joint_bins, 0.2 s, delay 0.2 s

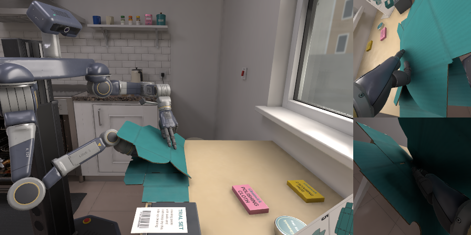R joints 32 31 -87 107 7 -56 29, 438 72 777, 25 19 -95, 73 60 32, 30, tips 56 104 74, 27 143 97, 4 154 101, -18 144 98, -40 123 85. L joints 59 84 -86 106 86 -67 -3, 450 179 867, -10 12 -99, -65 75 16, 53, tips 28 -83 84, 28 -149 90, 5 -154 102, -10 -37 58, -21 -38 55. Torso joints 475. Base. Camera 797 -693 1231, -30 92 -26, 95 32 1

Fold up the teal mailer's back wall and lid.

128 128 128 128 128 128 128 41 128 128 128 128 128 128 128 128 128 128 128 128 128 128 128 128 128 128 128 128 128 128 140 128 128 128 128 128 128 128 128 128 128 128 128 128 128 128 128 128 128 128
